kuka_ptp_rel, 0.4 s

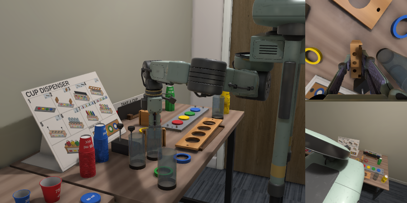R joints -85 103 87 132 78 83 100, 563 109 58, 0 0 -100, -55 83 0, 24. Torso joints 617. Base. Camera 44 1181 507, 42 -87 -26, -90 -44 -1

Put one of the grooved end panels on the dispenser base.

PTP_REL {A1 0.07, A2 1.31, A3 -2.26, A4 -0.31, A5 -2.46, A6 0.86, A7 -2.54}
GRIP(13.4)
